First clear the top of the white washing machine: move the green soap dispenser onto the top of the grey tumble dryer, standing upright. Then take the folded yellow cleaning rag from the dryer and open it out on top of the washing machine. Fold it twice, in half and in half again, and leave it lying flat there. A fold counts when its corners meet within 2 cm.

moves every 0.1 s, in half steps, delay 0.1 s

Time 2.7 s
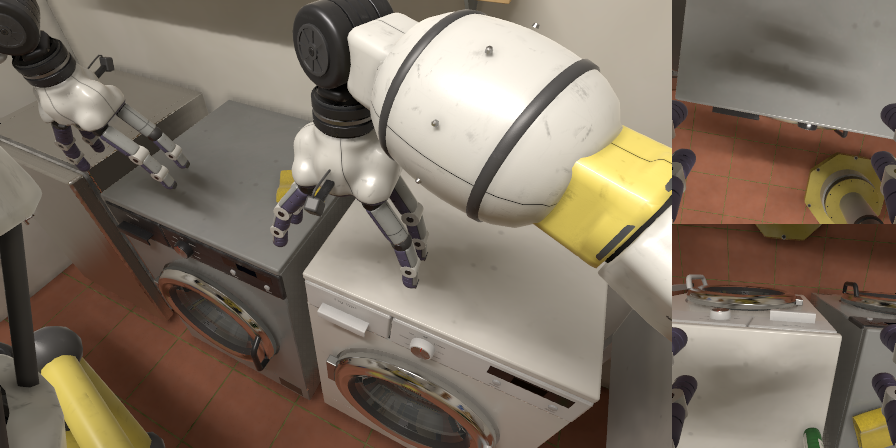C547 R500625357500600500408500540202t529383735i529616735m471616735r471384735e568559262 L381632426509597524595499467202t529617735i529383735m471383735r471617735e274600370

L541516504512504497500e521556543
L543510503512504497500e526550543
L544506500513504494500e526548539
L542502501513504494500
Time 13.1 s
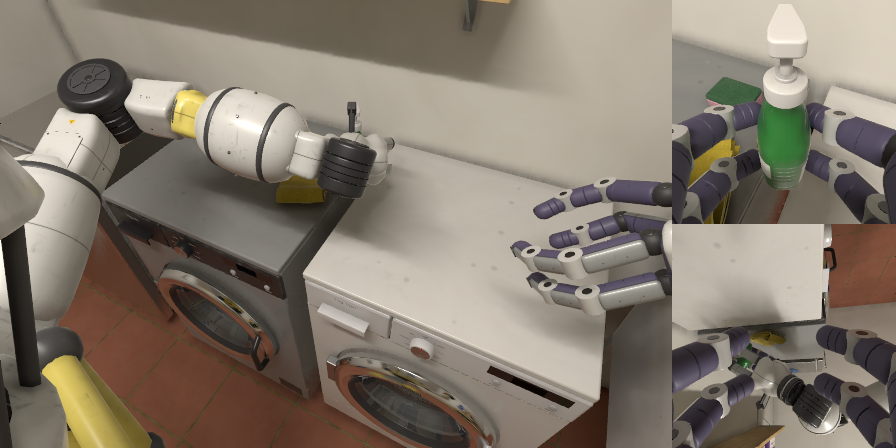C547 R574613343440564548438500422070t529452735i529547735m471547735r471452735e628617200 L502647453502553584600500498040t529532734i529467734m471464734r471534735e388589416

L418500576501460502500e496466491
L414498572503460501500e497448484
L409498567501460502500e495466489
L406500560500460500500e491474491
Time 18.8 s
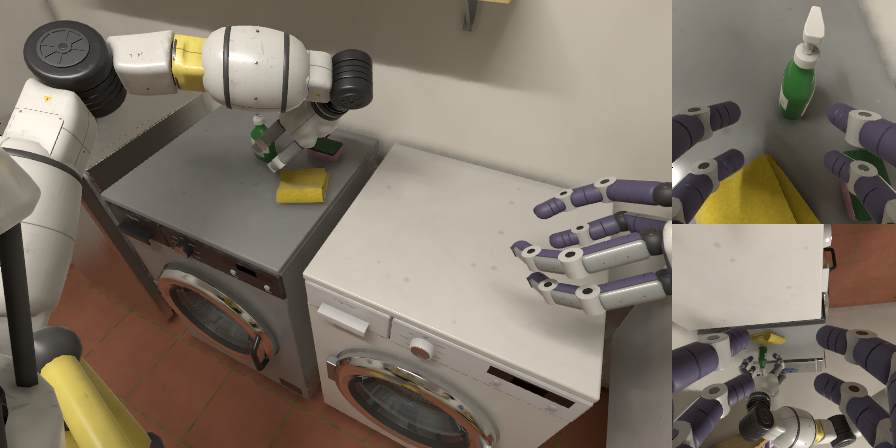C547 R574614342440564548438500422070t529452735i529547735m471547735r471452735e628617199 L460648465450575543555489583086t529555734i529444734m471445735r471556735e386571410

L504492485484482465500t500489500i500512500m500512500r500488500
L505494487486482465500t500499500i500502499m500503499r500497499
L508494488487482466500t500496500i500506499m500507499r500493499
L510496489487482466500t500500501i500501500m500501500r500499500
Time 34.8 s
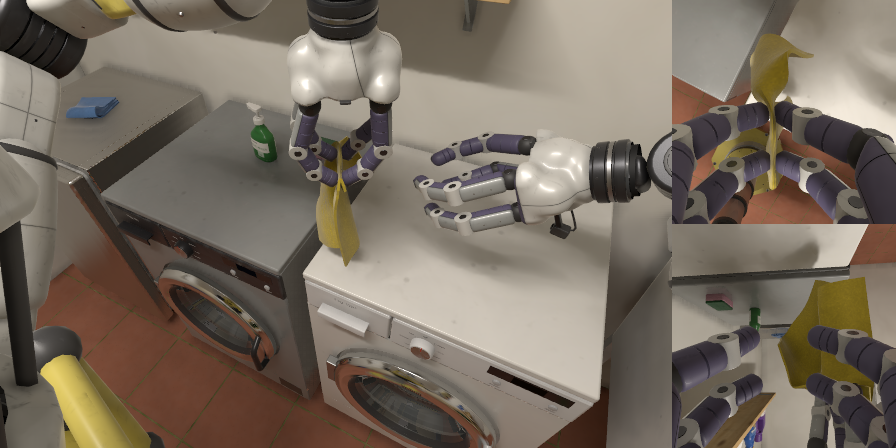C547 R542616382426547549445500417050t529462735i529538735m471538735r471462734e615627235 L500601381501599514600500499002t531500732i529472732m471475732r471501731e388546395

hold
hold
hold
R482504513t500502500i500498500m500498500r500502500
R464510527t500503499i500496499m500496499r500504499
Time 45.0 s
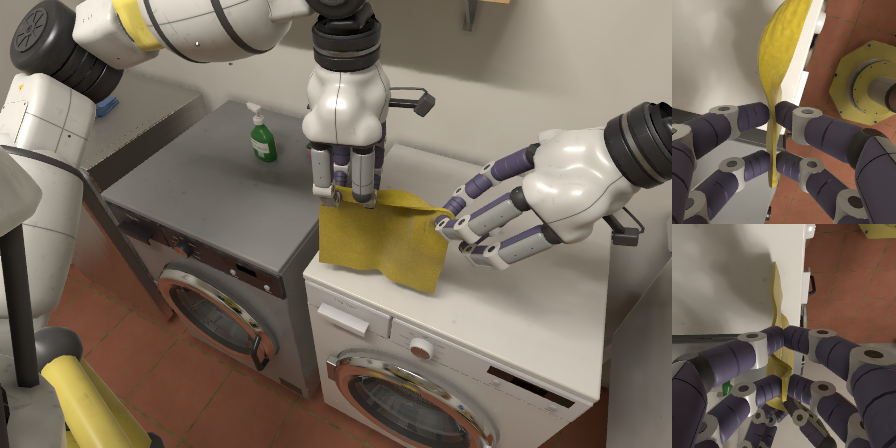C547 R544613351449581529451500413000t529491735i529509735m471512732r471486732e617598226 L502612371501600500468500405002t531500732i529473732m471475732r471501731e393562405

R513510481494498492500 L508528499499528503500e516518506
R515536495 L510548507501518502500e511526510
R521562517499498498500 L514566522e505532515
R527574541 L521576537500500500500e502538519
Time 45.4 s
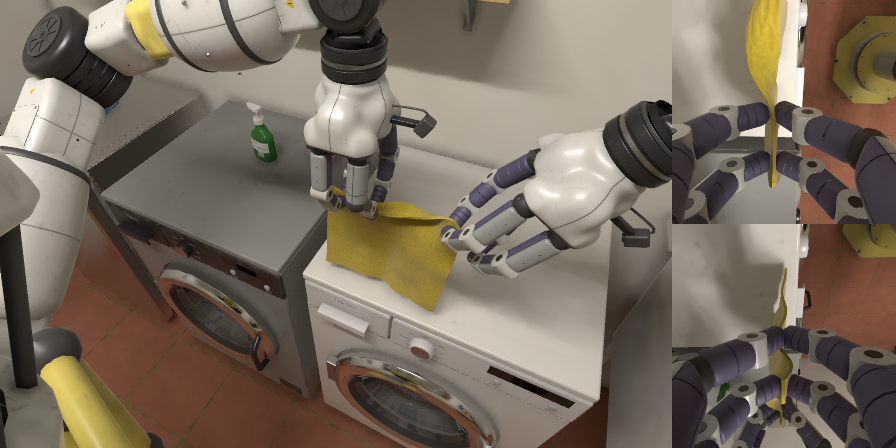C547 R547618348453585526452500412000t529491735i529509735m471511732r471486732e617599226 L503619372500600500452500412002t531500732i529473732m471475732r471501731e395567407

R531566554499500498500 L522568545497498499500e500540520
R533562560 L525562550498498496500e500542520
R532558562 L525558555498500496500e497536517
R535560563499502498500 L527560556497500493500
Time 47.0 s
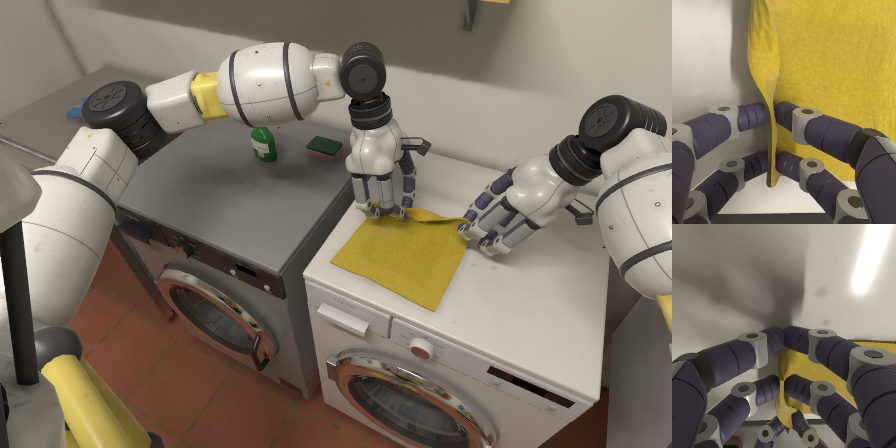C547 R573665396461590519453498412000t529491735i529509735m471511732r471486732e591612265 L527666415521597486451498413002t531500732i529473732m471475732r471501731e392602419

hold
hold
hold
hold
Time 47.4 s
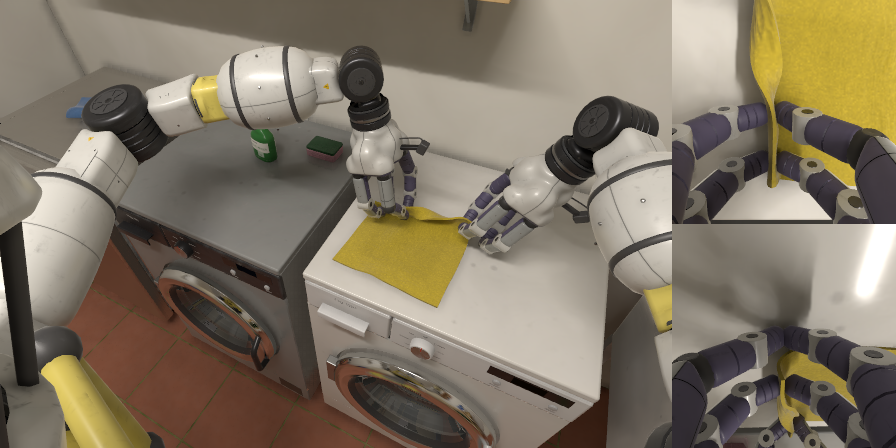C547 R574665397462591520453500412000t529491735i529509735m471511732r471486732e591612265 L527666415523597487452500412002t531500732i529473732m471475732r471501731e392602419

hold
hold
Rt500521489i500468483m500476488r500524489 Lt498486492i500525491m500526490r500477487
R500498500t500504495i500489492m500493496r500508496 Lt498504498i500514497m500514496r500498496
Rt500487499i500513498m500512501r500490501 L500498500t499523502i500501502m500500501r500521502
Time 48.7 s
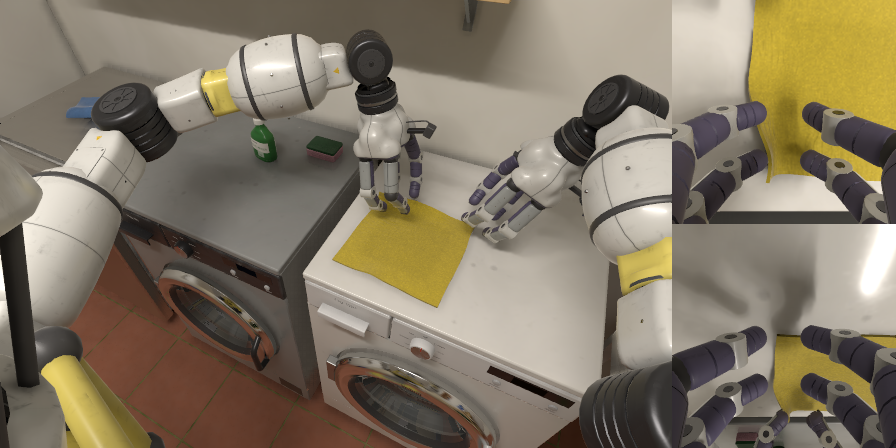C547 R579659407462590522453501412035t529470735i529531735m471531735r471469735e570604281 L532660425523597488451501413037t530531734i529469735m471469735r471532735e399600417

R515436489507502486500 L515452489512498503500e520456487
R513424466505500487500e580464434 L518448461513500509500
R512424444501500487500e578456430 L517464440511500519500
R516430427493500490500t500490500i500510500m500510500r500491500 L521484429509498525500t500511500i500489500m500489500r500511500
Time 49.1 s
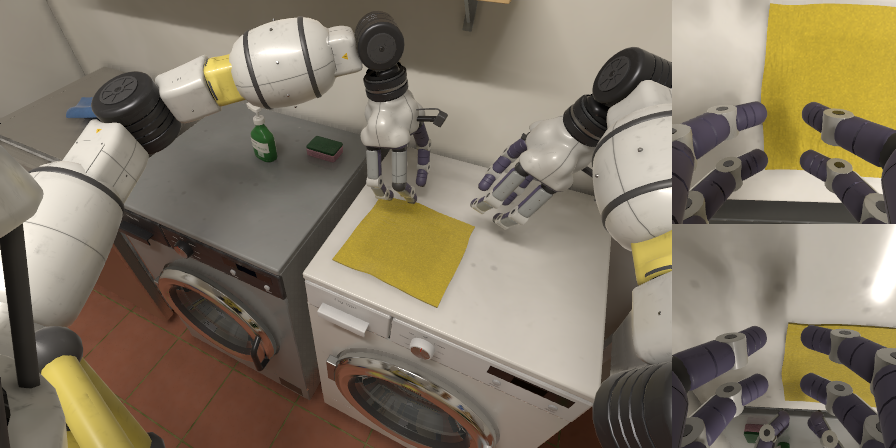C547 R582646404470592525452508412035t529470735i529531735m471531735r471469735e582597270 L535651422519598494452504413036t530531734i529469734m471469735r471531734e406591414

R519432421486500493500t500478500i500522500m500522500r500479500 L523492428507500525500t500515500i500485500m500485500r500514500
R515430421485500496500t500469500i500532500m500532500r500468500 L516492442505500522500r500513500
R512426420484500494500t500464500i500537500m500537500r500463500 L511496456504500518500
R517434420486500493500t500463500i500538500m500538500r500462500e515452465 L507496473503500512500
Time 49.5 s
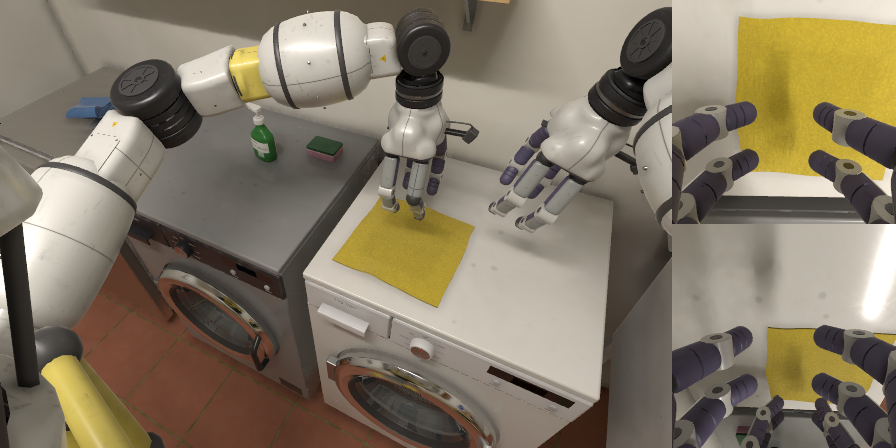C547 R586632388477596519452505413086t529443735i529555735m471556735r471445735e589589261 L538649409504600499452501412065t530545734i529455734m471456735r471545735e420586407

R515432421488498492500t500475499 L504498485
R514438428489498494500
R512446438489498496500r500495499
R511458451490500498500
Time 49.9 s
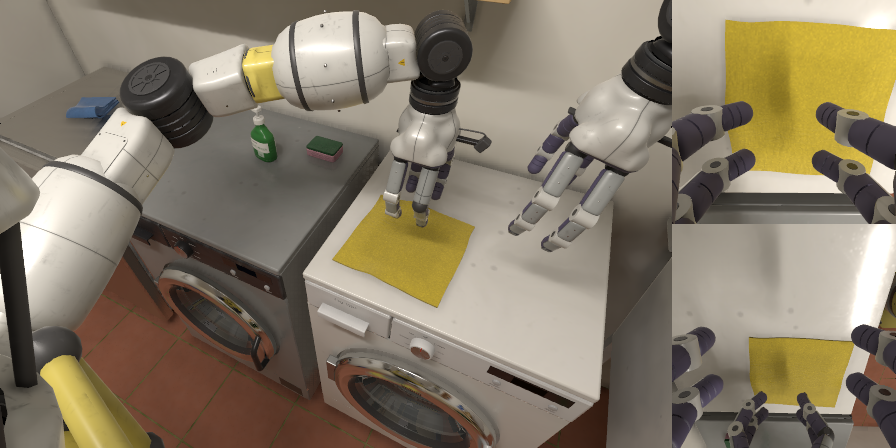C547 R589619372483598513452503412148t529413735i529587735m471587735r471413735e594580252 L538649406500600500452500412066t530546734i529454734m471454735r471546735e423585406

R506470464492500497500
R505480476
hold
hold
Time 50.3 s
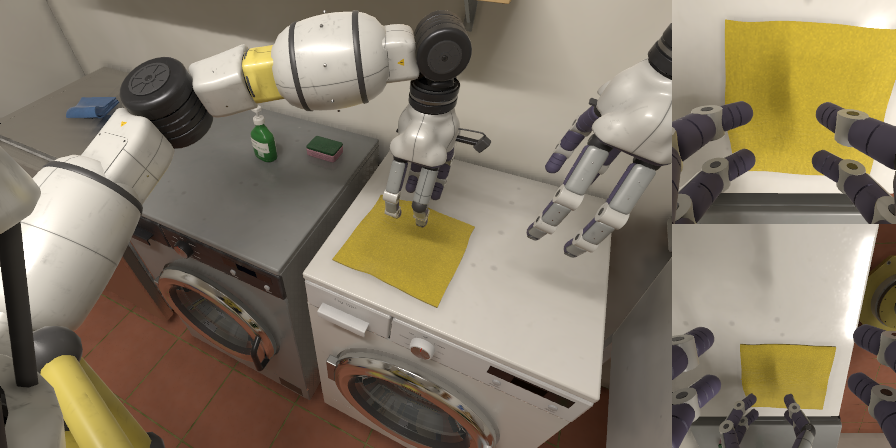C547 R591613365485598510452501412149t529413734i529587735m471588735r471412734e595578250 L538649406500600500452500412066t530546734i529454734m471454735r471546735e422585406

hold
hold
L511514515498502501500
L523532531496504502500
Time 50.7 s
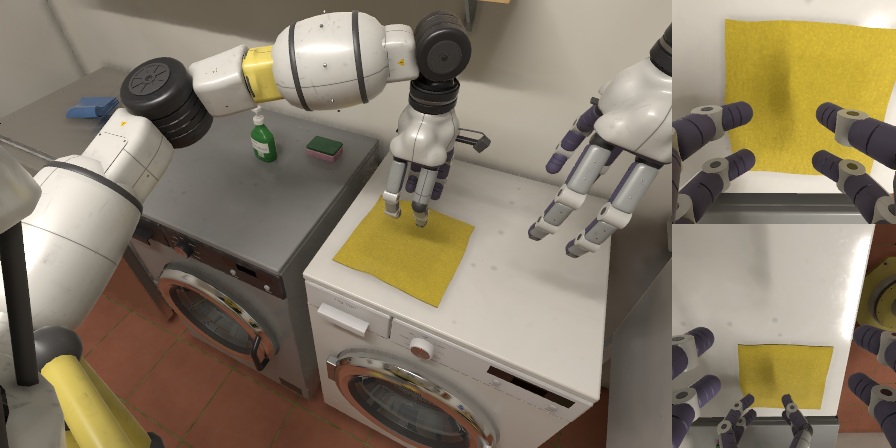C547 R590613365484598509452500412149t529413734i529587735m471588735r471412734e594578251 L539649406500600500452500413066t530546734i529454734m471454735r471546735e423586406

L535552548495506502500
L541562552495508502500
L535564544497506503500
L526564532
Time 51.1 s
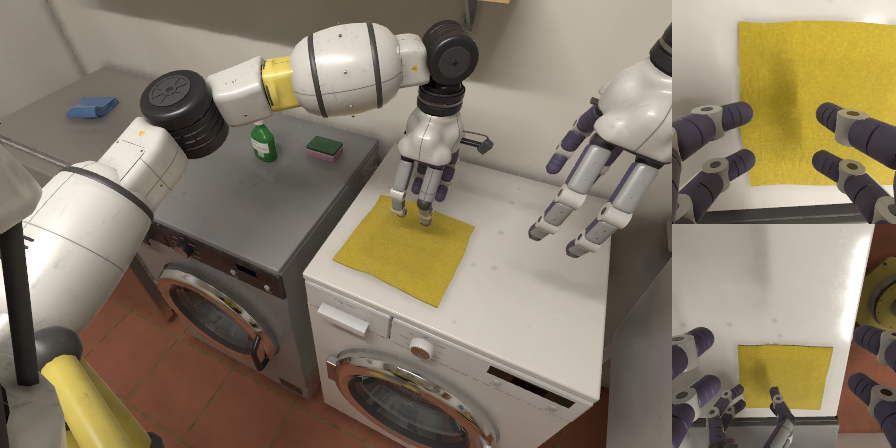C547 R590613365484598509452500412149t529413734i529587735m471588735r471412734e594578251 L545659415497600494447494415066t530546734i529454734m471454735r471546735e434594403

R499500498 L514554518504502498500
L505542506
L500520500
L500506500
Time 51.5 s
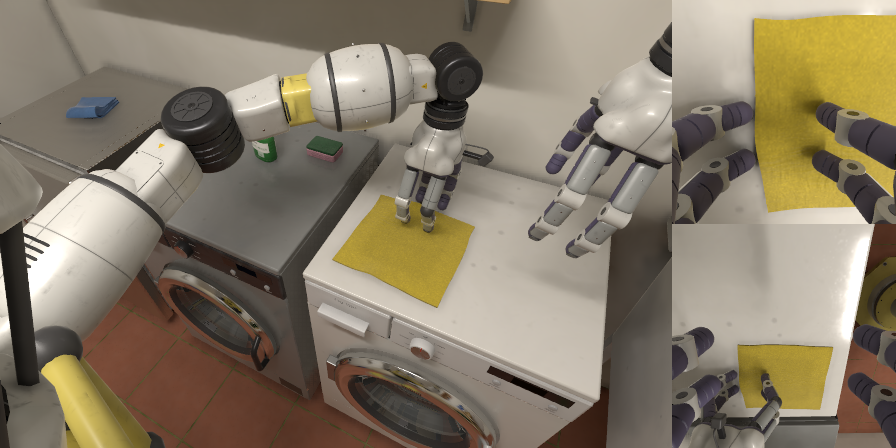C547 R590613365485598509452500412149t529413734i529587735m471588735r471412734e594578250 L548669419496600495446494416066t530546734i529454734m471455734r471546735e435598403

hold
hold
hold
L500506500
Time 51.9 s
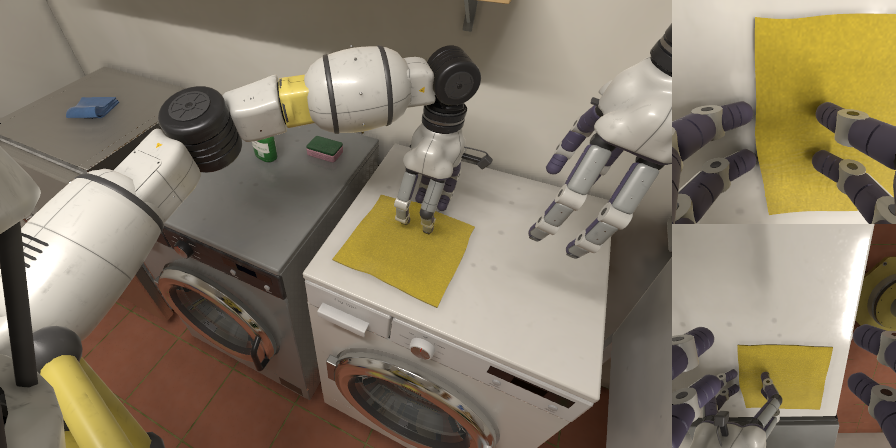C547 R590613365484598509452500412149t529413734i529587735m471588735r471412734e594578250 L548669419497600496446495416066t530546734i529455734m471455734r471546735e434598404

Lt500496500i500504500m500504500r500495500
hold
R501500502 Lt500496500m500504500
L499506498t500496500i500504500m500504500r500495500
L501508497t500496500i500504500m500504500r500495500
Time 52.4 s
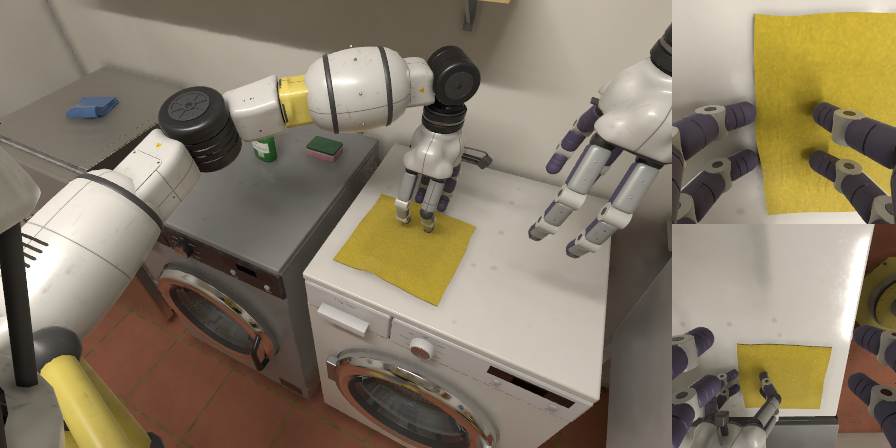C547 R590613365484598509452500412149t529413734i529587735m471588735r471412734e594578251 L548669419497600496446495416058t530541734i529458734m471458734r471541735e434598404

Lt500496500m500504500r500495500
Lt500496500i500504500r500495500
L499506498t500496500m500504500r500495500
Lt500496500i500504500r500495500
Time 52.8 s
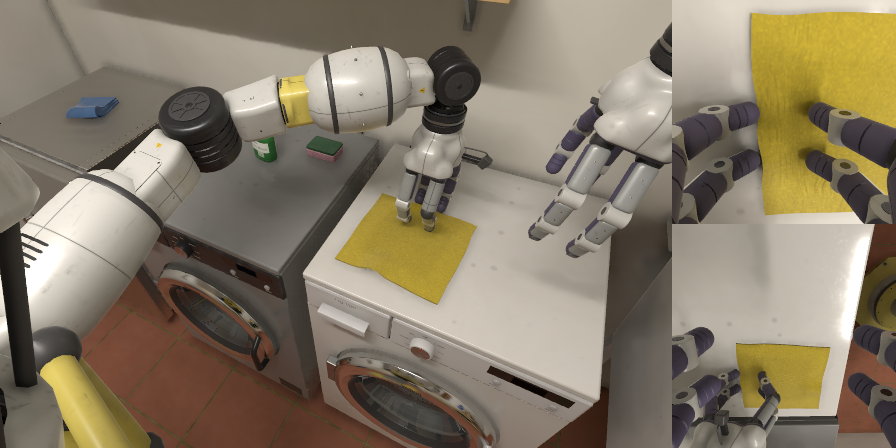C547 R590613365485598509452500412149t529413734i529587735m471588735r471412734e594578251 L548669419497600496446495416048t530536734i529463734m471460734r471537735e434598404

L499508498t500496500m500499500r500495500
Lt500496501i500504501r500495500
Lt500496501r500494500
Lt500495500i500504501m500499501r500494500
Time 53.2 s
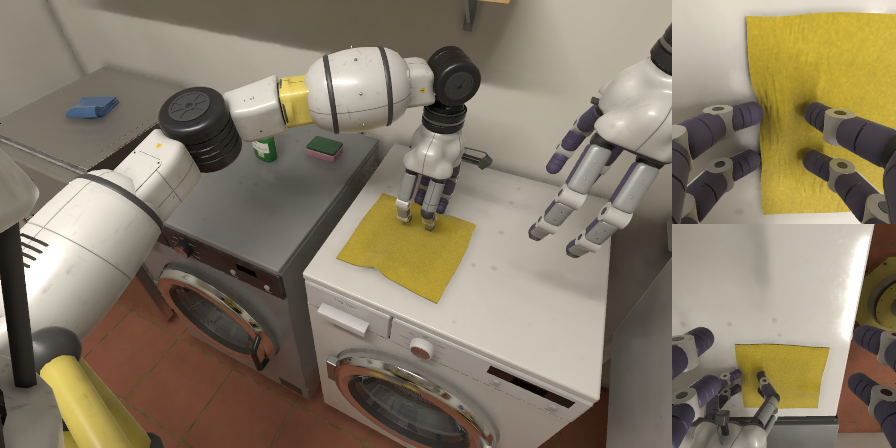C547 R590613365485598509452500412149t529413734i529587735m471588735r471412734e594578251 L548669419497600496446495416041t530532735i529466735m471459734r471534735e434598404

Lt500493499i500505500r500494499
L500508500t500493500i500505500m500499501r500494500
Li500506500r500494500
Lt500495500i500505500m500499500
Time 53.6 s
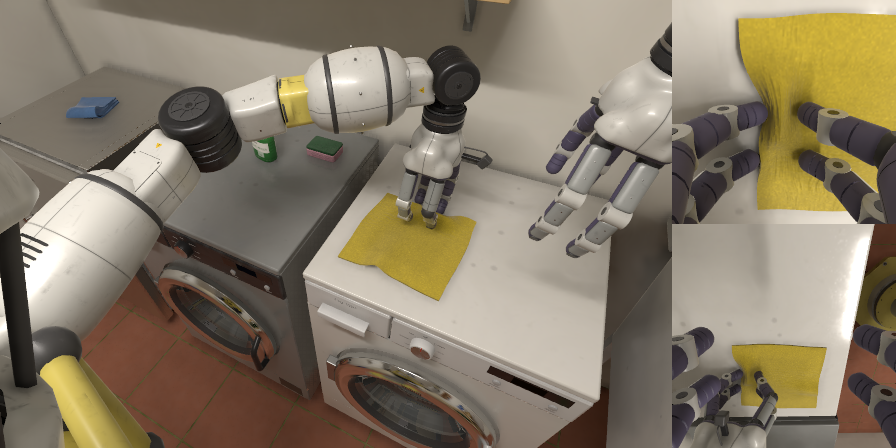C547 R590613365484598509452500412149t529413734i529587735m471588735r471412734e594578251 L548669419497600496446495416028t530525735i529471735m471459734r471529735e434598404

Lt500494499i500506499r500494499
Lt500494499i500506499r500494499
L500506500t500495500i500505500r500494500
Lt500496500i500504500r500495500
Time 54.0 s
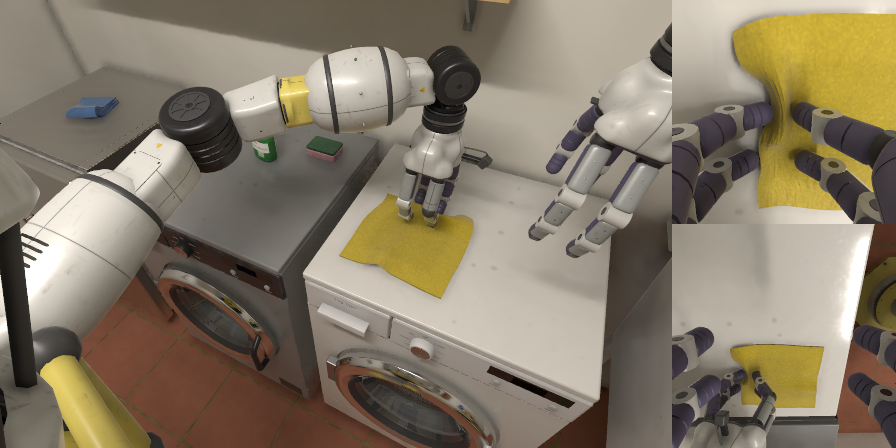C547 R590613365484598509452500412149t529413734i529587735m471588735r471412734e594578251 L548669419497600496446495416016t530519734i529477734m471459734r471524735e434598404

Lt500496500i500504500r500495500
L503508501t500495500i500505500r500494500
Lt500495500r500494500
Lt500495500i500505500r500494500
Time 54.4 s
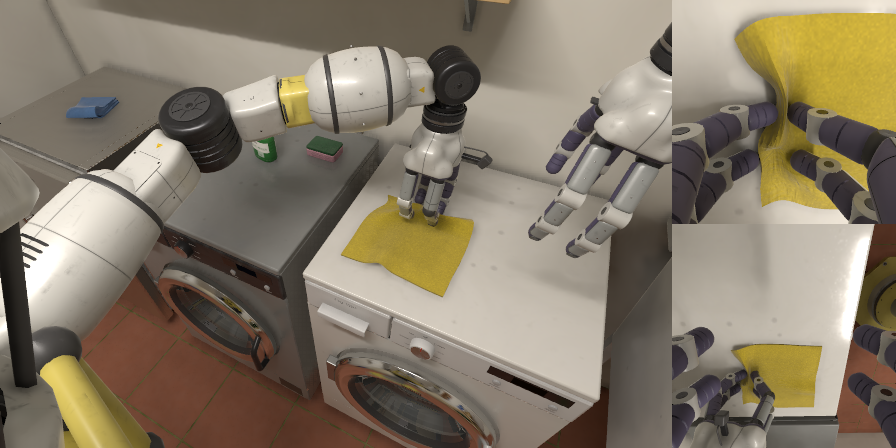C547 R590613365485598509452500412149t529413734i529587735m471588735r471412734e594578251 L548669419497600495446494416007t530514735i529482735m471459734r471519735e435598404

L500508500t500495500i500505500r500494500
Lt500499500i500506500r500494500
Li500502499r500494499
L501508502r500494499
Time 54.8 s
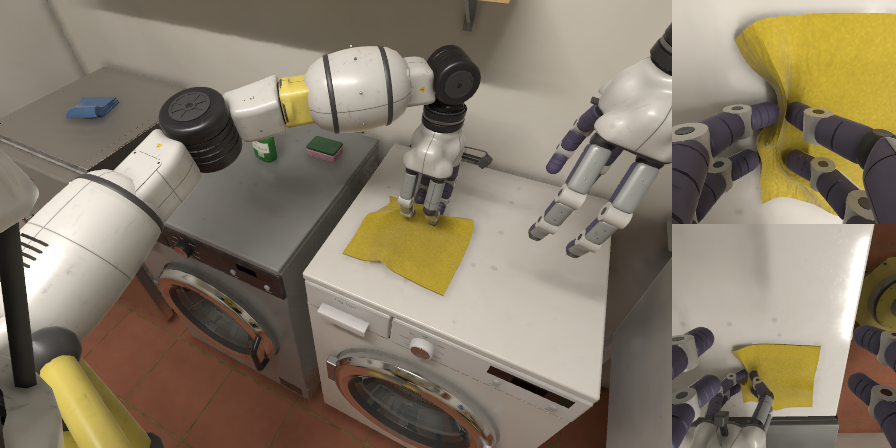C547 R590613365485598509452500412149t529413734i529587735m471588735r471412734e594578251 L548669419497600495446494416005t530513735i529483736m471458734r471512735e434598404

Lr500494500
hold
Lr500495500
Lt500494498i500509497m500507499r500494497
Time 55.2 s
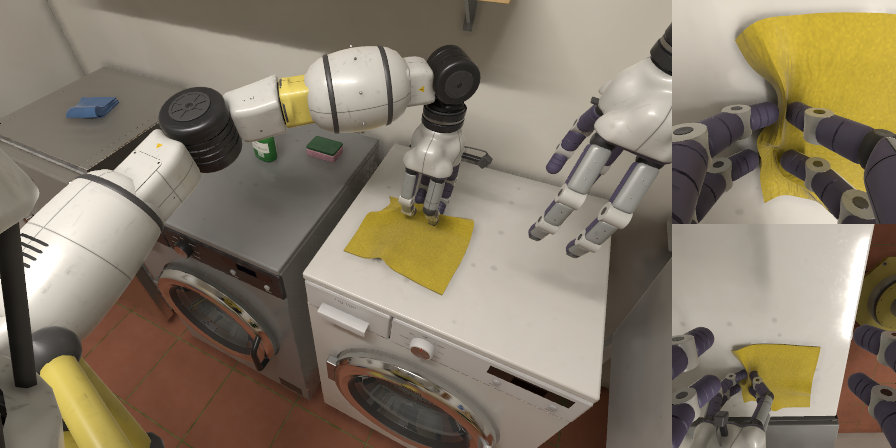C547 R590613365484598509452500412149t529413734i529587735m471588735r471412734e594578251 L548669419497600495446494416005t530513735i529482735m471458734r471508735e434598404

Lt500485494i500522491m500520495r500482491
Lt500477489i500534484m500532490r500472484
Lt500475487i500537481m500530489r500472484
Lt500475488
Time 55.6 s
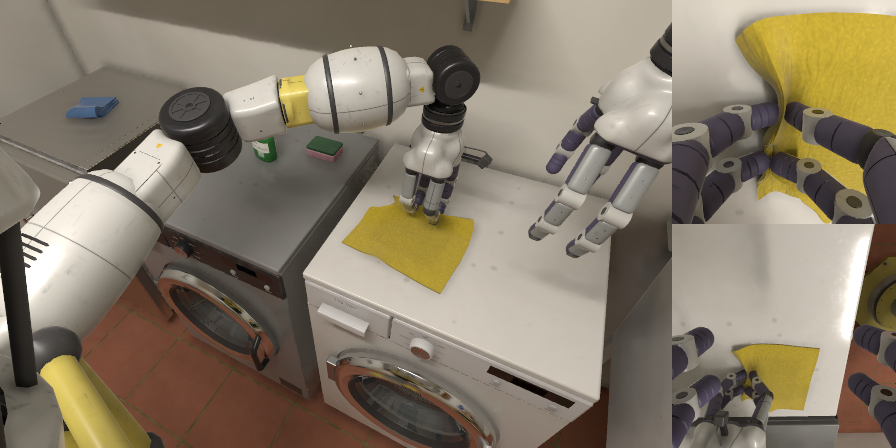C547 R590613365484598509452500412149t529413734i529587735m471588735r471412734e594578251 L548669419497600495446494416002t530511734i529483735m471472731r471496729e434598404

Li500537482r500479488
L500508500
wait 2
L500500500500500500500
hold
L500502500
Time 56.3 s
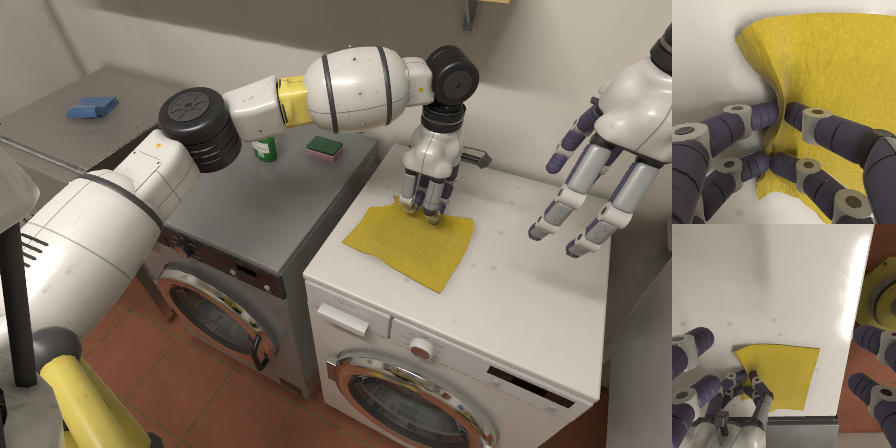C547 R590613365484598509452500412149t529413734i529587735m471588735r471412734e594578251 L548669419498600495446494416002t530511734i529483735m471472731r471496729e434598404

hold
hold
L500500500
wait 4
Lt500479490i500533484m500520493r500483490
Lt500500496i500510493m500506498r500508499
Lt500523500i500481499m500488502r500535505
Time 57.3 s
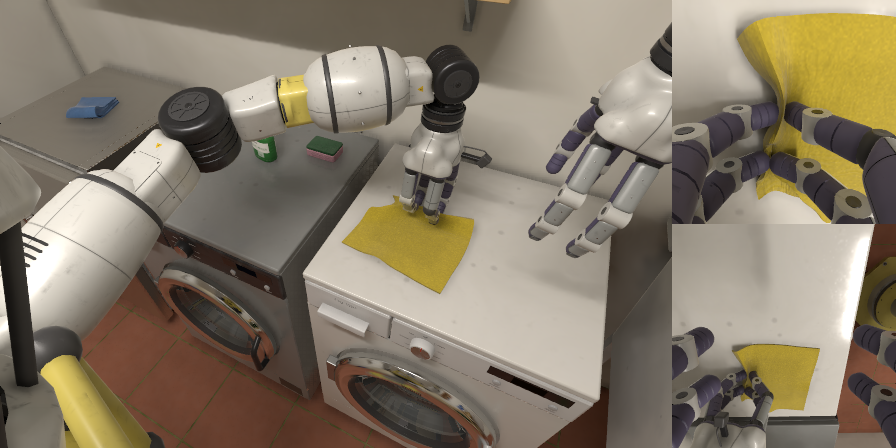C547 R590613365484598509452500412149t529413734i529587735m471588735r471412734e594578251 L548669419498600495446494416002t530511734i529483735m471472731r471496729e434598404

Lt500532500i500469500m500479503r500544505
Lt500532501i500463502m500475504r500544505
Lt500519500i500480501m500486502
Lt500507500i500493500m500496501r500514501
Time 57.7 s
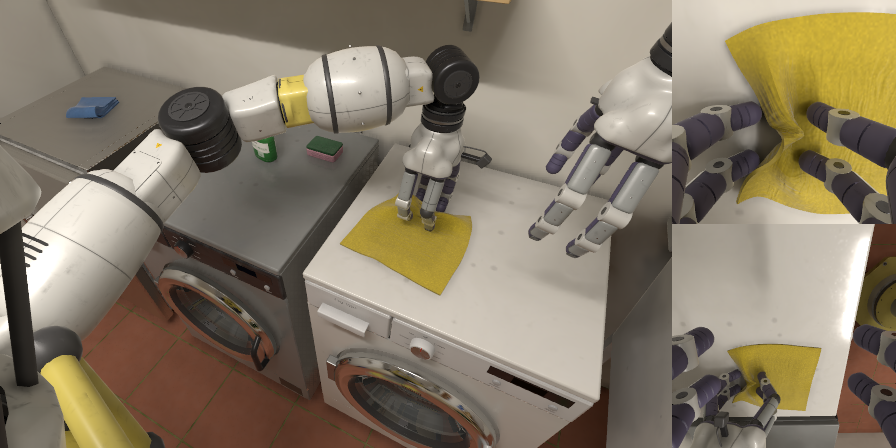C547 R590613365484598509452500412149t529413734i529587735m471588735r471412734e594578251 L548669419498600495446494416065t530544734i529454734m471454734r471541734e434598404

Lr500504500
Li500501500
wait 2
L502490499i500501500
L502478499
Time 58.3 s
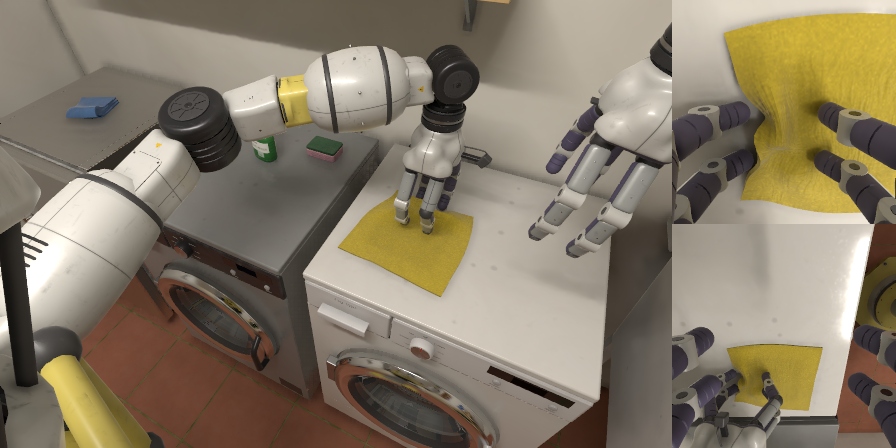C547 R590613365484598509452500412149t529413734i529587735m471588735r471412734e594578251 L548669419498600495446495416071t530548734i529451734m471452734r471548734e434598404

L502470499
L501472497501498502500
L502482499
hold
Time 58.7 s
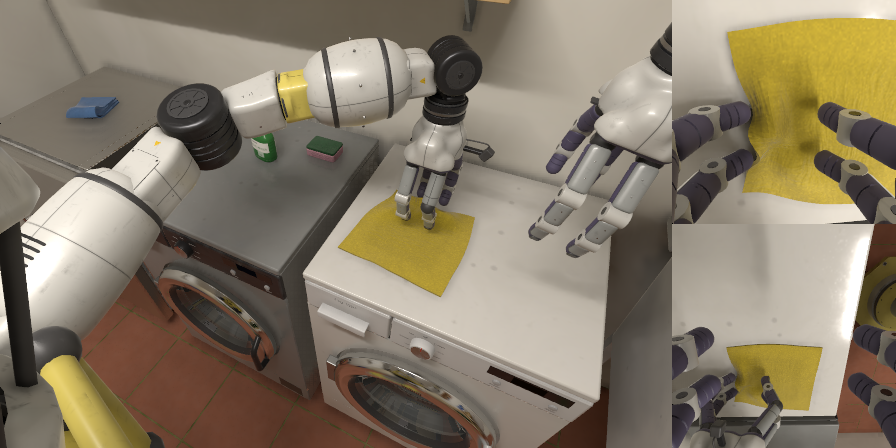C547 R590613365484598509452500412149t529413734i529587735m471588735r471412734e594578251 L548663418497600495447494415071t530548734i529452734m471452735r471548734e435595403

hold
hold
hold
L508498514500504500500
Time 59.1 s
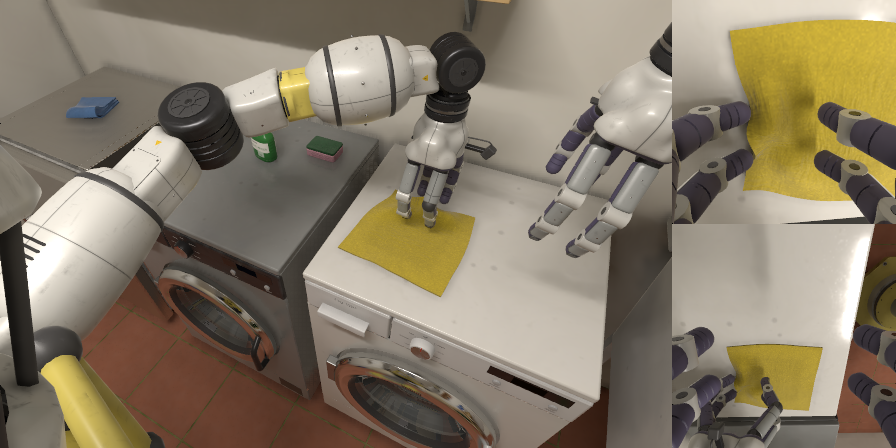C547 R590613365484598509452500412149t529413734i529587735m471588735r471412734e594578251 L548663418497600495447494415071t530548734i529452734m471452735r471548734e436595402

L517496528500506500500
L519494533500506500500
L516496526
L509496516502502499500
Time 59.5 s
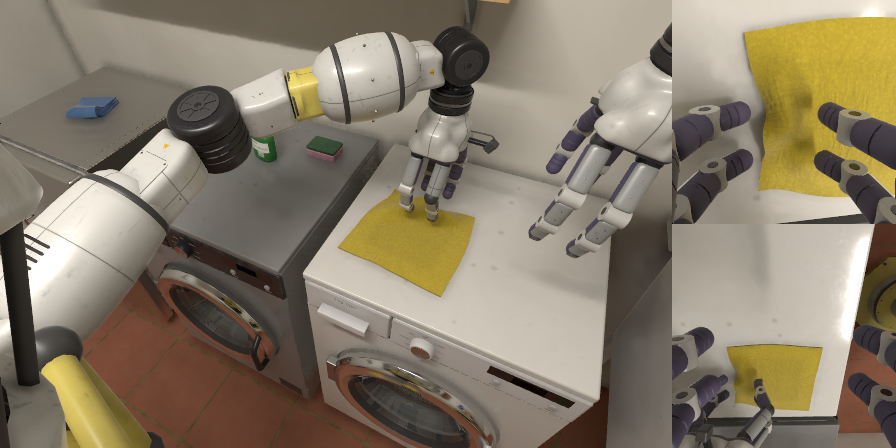C547 R590613365484598509452500412149t529413734i529587735m471588735r471412734e594578251 L551662424497600494444493417071t530548734i529452734m471452735r471548734e441596399

hold
hold
hold
hold
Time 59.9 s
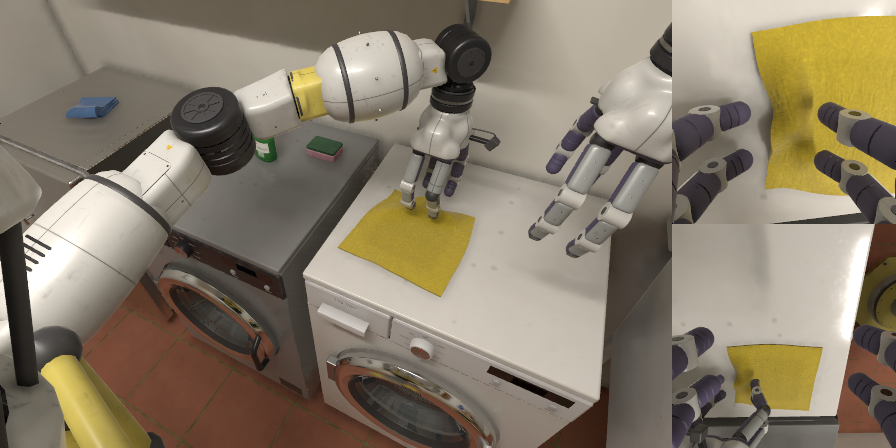C547 R590613365484598509452500412149t529413734i529587735m471588735r471412734e594578251 L552662425497600495444494418070t530548734i529452734m471452735r471548734e442596399

hold
L492518506t500499500i500503500m500503499r500497500
L483534510t500492499i500512498m500513498r500488498
L483544510t500498500i500504500m500505500r500496500
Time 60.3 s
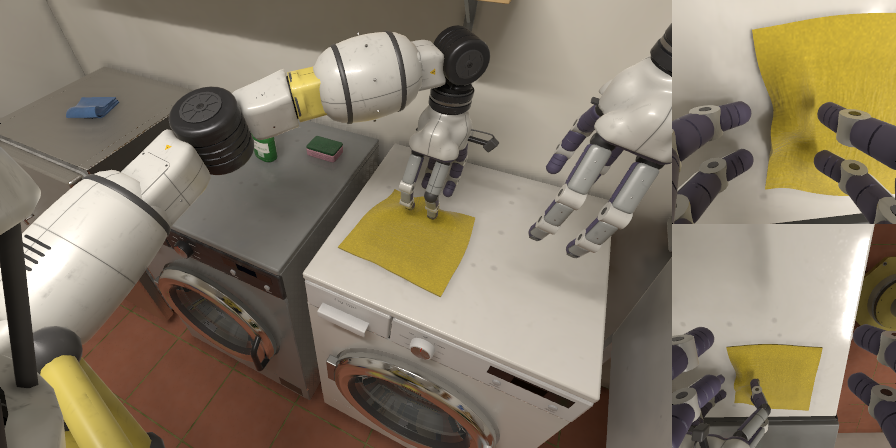C547 R590613365485598509452500412149t529413734i529587735m471588735r471412734e594578250 L550665426497600496444494418065t530546734i529455734m471455734r471545734e440597401

L492536506t500490498i500514497m500514497r500486497
L498520501t500502501i500496501m500495501r500504501
Lm500495501
Li500491502m500490502r500509502
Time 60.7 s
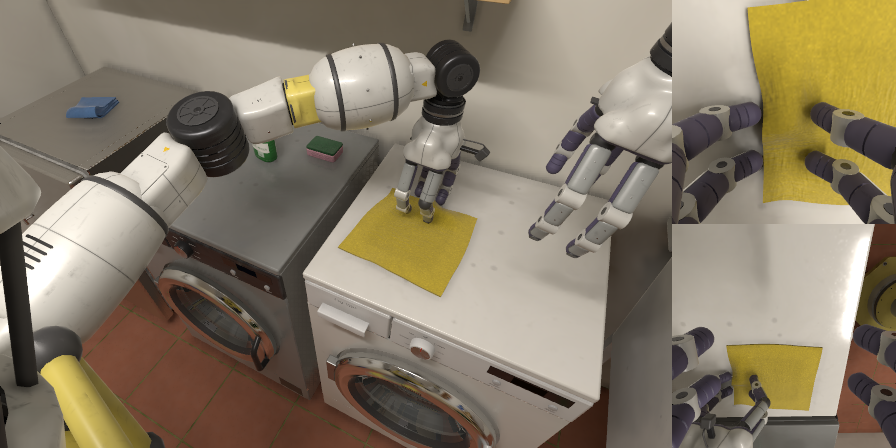C547 R590613365484598509452500412149t529413734i529587735m471588735r471412734e594578251 L549669426497600495444494418057t530543734i529461733m471461733r471541733e438599402

L500506500t499503501i500492502m500491502r500507502
Lt499502500i500493502
Li500493502m500493502
Lt500501500i500493502m500493502
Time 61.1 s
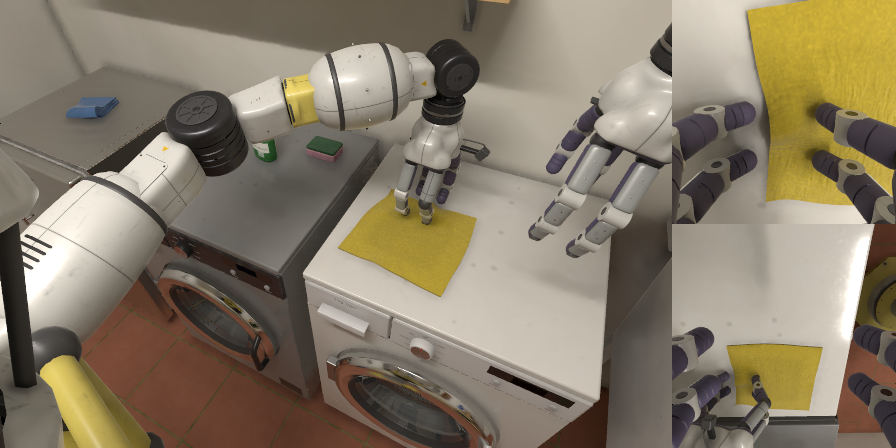C547 R590613365484598509452500412149t529413734i529587735m471588735r471412734e594578251 L549669426497600496444495418065t529546735i529456734m471455734r471546735e437599402

Lt500499500
hold
L501508502t500495500i500502501m500502501r500495500
Lt500495500i500504500m500504500r500494499
Lt500495500i500505500m500505500r500494499
Lt500495500i500506500m500505500r500494500
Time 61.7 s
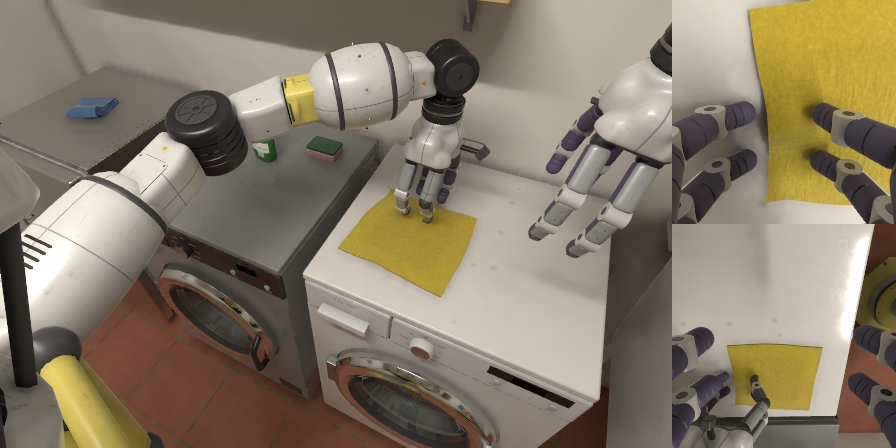C547 R590613365484598509452500412149t529413734i529587735m471588735r471412734e594578251 L549669427497600496444495418057t529540735i529458735m471457735r471542735e437599402

Lt500495500m500505500r500495500
Lt500495500i500505500m500505500r500495500
Lt500495500i500505500m500505500r500495500
Lt500495500i500505500m500505500r500495500
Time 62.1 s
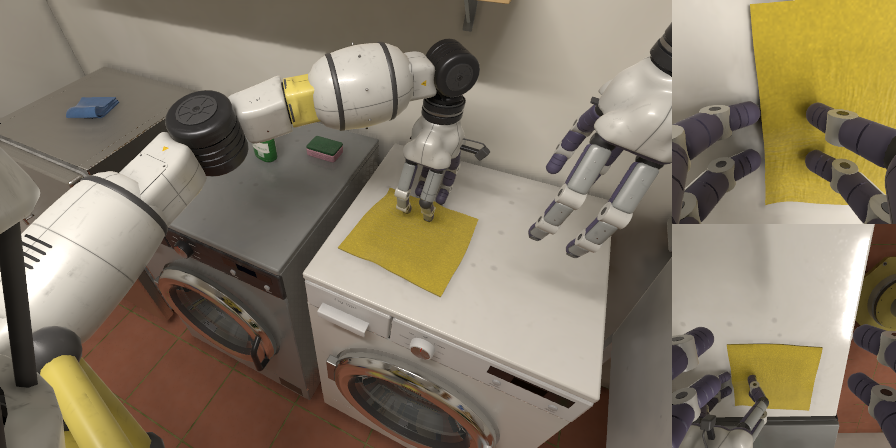C547 R590613365484598509452500412149t529413734i529587735m471588735r471412734e594578251 L549669427497600496444495418046t529534735i529463735m471462734r471537735e437599402

Lt500495500i500505500m500505500r500495500
Lt500495500i500505500m500505500r500495500
Lt500495500i500505500m500505500r500495500
Lt500495500i500505500m500505500r500495500
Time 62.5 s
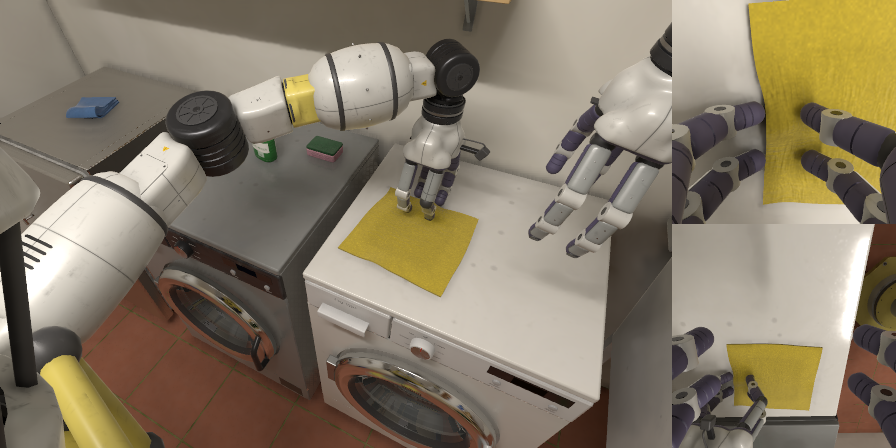C547 R590613365485598509452500412149t529413734i529587735m471588735r471412734e594578251 L549669426497600496444495418034t529528735i529468735m471468734r471532735e438599402

L500508500t501495500i500505500m500505500r500495500
Lt501495500i500505500m500505500r500495500
Lt500495500i500505500m500505500r500495500
Lt500495500i500505500m500505500r500495500
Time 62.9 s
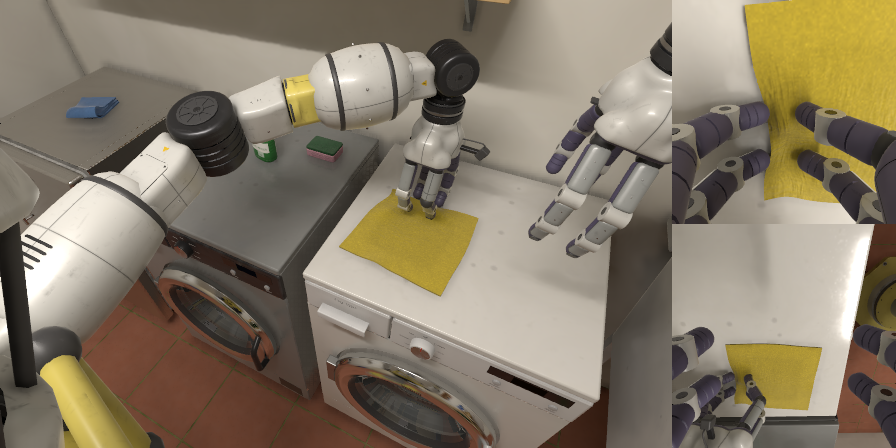C547 R590613365485598509452500412149t529413734i529587735m471588735r471412734e594578251 L549669426497600495444494418025t530523735i529472735m471473735r471528735e438599402

Lt500495500i500505500m500505500r500494500
Lt500494500i500506500m500505500r500494500
Lt500494500i500506500m500505500r500494500
Lt500497500i500507500m500505500r500494500
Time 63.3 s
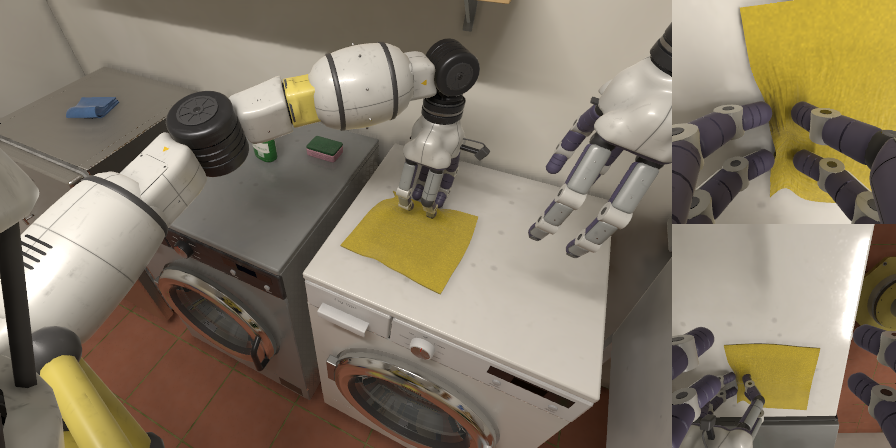C547 R590613365485598509452500412149t529413734i529587735m471588735r471412734e594578251 L549669426497600495444494418017t530518735i529475735m471478735r471522735e438599402

Lt500500499i500507499m500505500r500494500
Li500508499m500505500r500494500
L500508500i500508499m500506500r500494500
Li500507499m500506500r500499500
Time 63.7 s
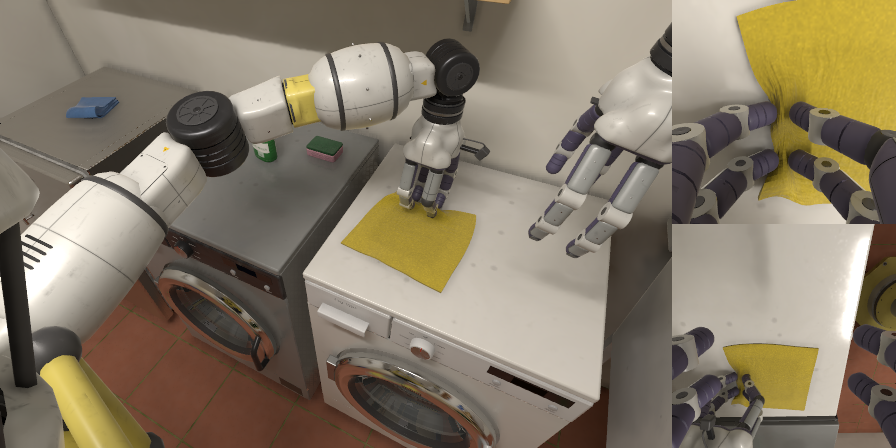C547 R590613365484598509452500412149t529413734i529587735m471588735r471412734e594578251 L549669426497600495444494418009t530518734i529483735m471484735r471516735e438599402

Li500506499m500506499
Li500506499m500507499
Li500506500m500507499
Li500506500
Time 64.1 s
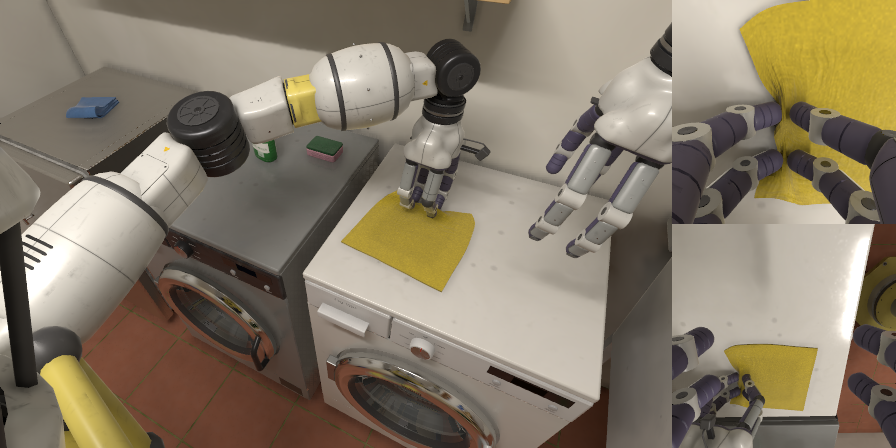C547 R590613365484598509452500412149t529413734i529587735m471588735r471412734e594578251 L549669426497600495444494418006t530518734i529487735m471488735r471517735e438599402

Li500506499m500507499
L500508500i500507499m500502499
Lt500491497i500514494m500514494r500487495
Lt500482492i500526486m500526486r500474488
Lt500474488i500536479m500536480r500464482
hold
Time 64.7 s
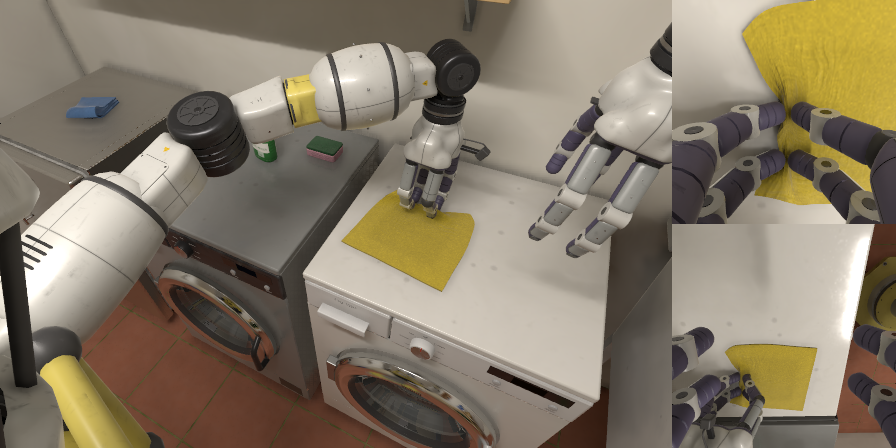C547 R590613365484598509452500412149t529413734i529587735m471588735r471412734e594578251 L549669426497600495444494418003t530518734i529490735m471490735r471517734e438599402

Lt500476489
hold
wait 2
L493486490506500495500
L484466479513502490500
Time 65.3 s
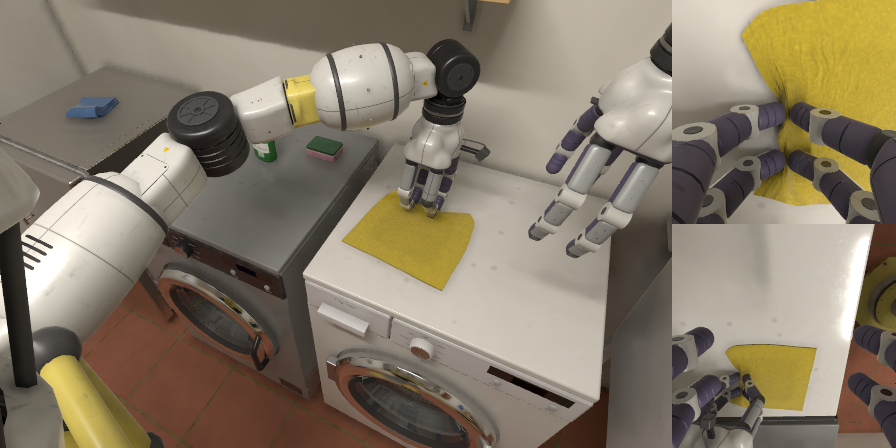C547 R590613365484598509452500412149t529413734i529587735m471588735r471412734e594578250 L548669426497600496444495417002t530518734i529490735m471490735r471517734e436598403

L474448468519504485500
L469444461521504484500
L466450454525502482500i500535480
L461460447528502479500
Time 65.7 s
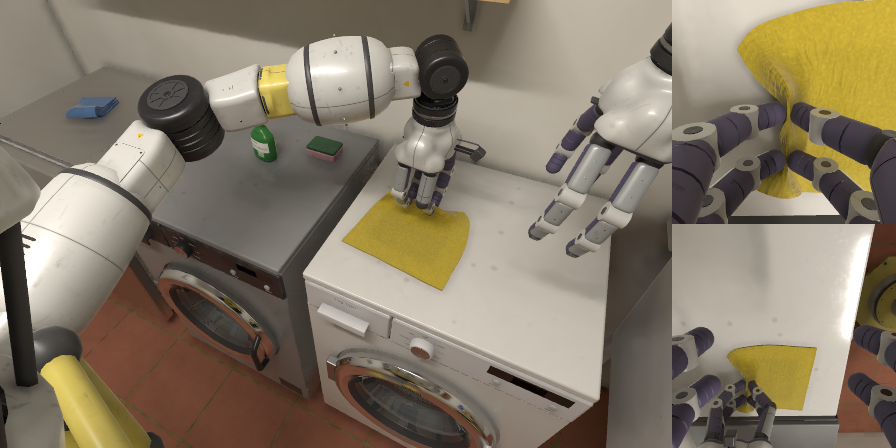C547 R590613365484598509452500412149t529413734i529587735m471588735r471412734e594578250 L544660420507599511442513419002t530517734i529490735m471490735r471516734e419590409

L456474441530502478500
L455488439528502479500
L457508438526500480500i500536480
L459524442522500481500
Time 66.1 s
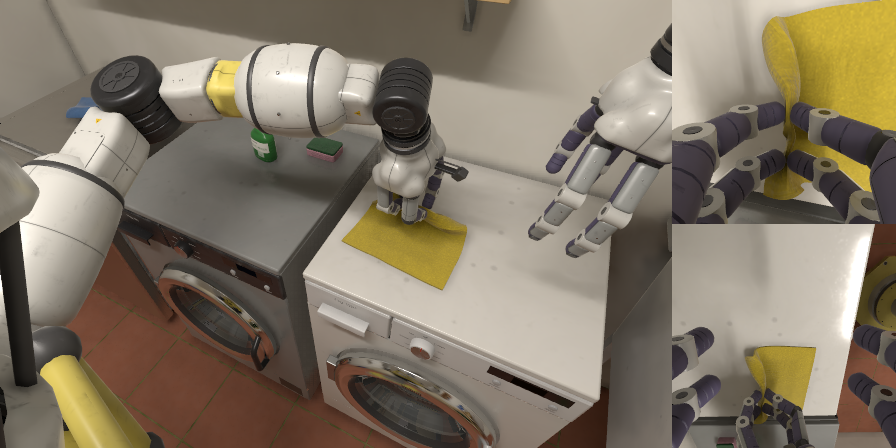C547 R590613365484598509452500412149t529413734i529587735m471588735r471412734e594578250 L535655408525590536448544427002t530517733i529489735m471490735r471516734e402586413

L461536447518500486500e464498507
L465540452511502491500
L473540464507500497500
L483532477502500499500t500478490i500536480m500535481r500466484
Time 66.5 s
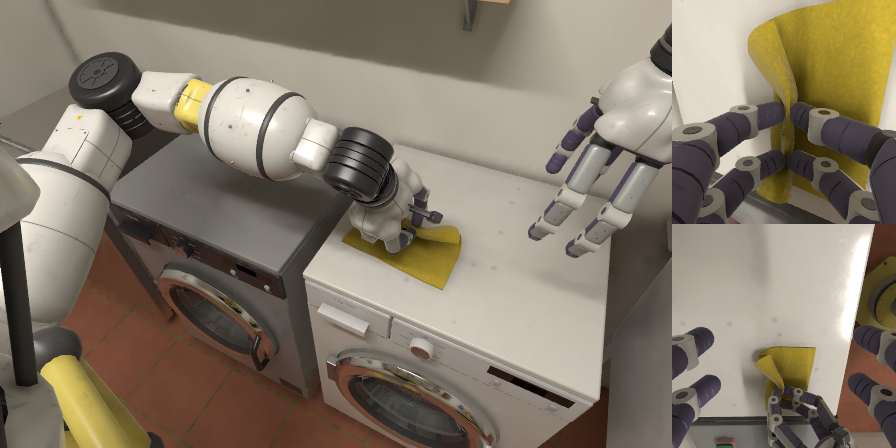C547 R590613365484598509452500412149t529413734i529587735m471588735r471412734e594578250 L529662398534582547452558434002t530516733i529489736m471490735r471516734e397586414

L492518488t500486493i500524486m500523487r500477489
L497500497t500496498i500506494m500505495r500492496
L497490497t500515501i500480499m500479499r500515500
L491488491t500520502i500476500m500475500r500521501
